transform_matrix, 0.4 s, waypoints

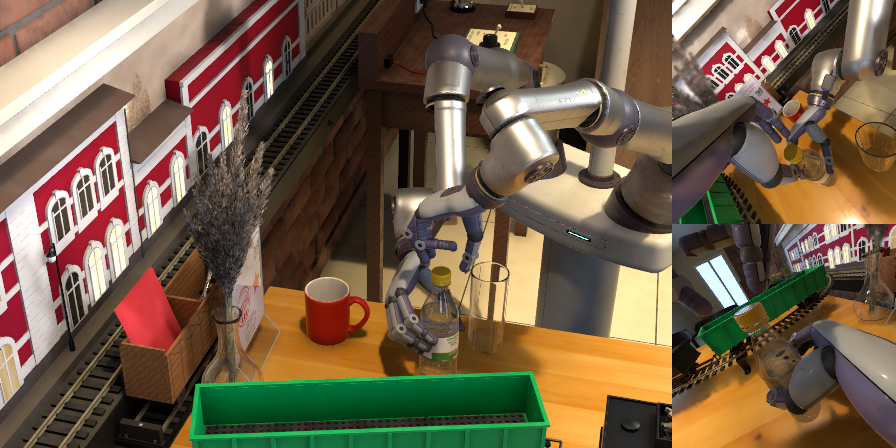R 653 193 854, 2 85 -53, 100 -2 1, 48, tips 17 18 137, 25 81 138, 6 85 138, -15 84 133. L 646 189 991, 0 0 -100, -30 95 0, 46, tips 17 -20 137, 25 -83 138, 5 -83 138, -11 -31 88. Camera 1638 1093 1834, -56 -66 -51, -76 65 -1
right matrix: 0.000 1.000 0.021 0.653 0.530 -0.018 0.848 0.193 0.848 0.011 -0.530 0.854; gripper: 0.048; thumb: 0.017 0.018 0.137; index: 0.025 0.081 0.138; middle: 0.006 0.085 0.138; ring: -0.015 0.084 0.133
left matrix: -0.953 -0.302 0.005 0.646 -0.302 0.953 -0.003 0.189 -0.004 -0.004 -1.000 0.991; gripper: 0.046; thumb: 0.017 -0.020 0.137; index: 0.025 -0.083 0.138; middle: 0.005 -0.083 0.138; ring: -0.011 -0.031 0.088

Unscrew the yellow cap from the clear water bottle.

right matrix: 0.005 1.000 0.018 0.652 0.537 -0.018 0.843 0.195 0.844 0.005 -0.537 0.854; gripper: 0.033; thumb: 0.022 0.068 0.118; index: 0.022 0.053 0.129; middle: 0.005 0.068 0.133; ring: -0.014 0.077 0.132
left matrix: -0.953 -0.303 0.008 0.647 -0.303 0.953 -0.003 0.188 -0.007 -0.006 -1.000 0.971; gripper: 0.035; thumb: 0.017 -0.032 0.135; index: 0.025 -0.077 0.138; middle: 0.005 -0.078 0.136; ring: -0.011 -0.030 0.086
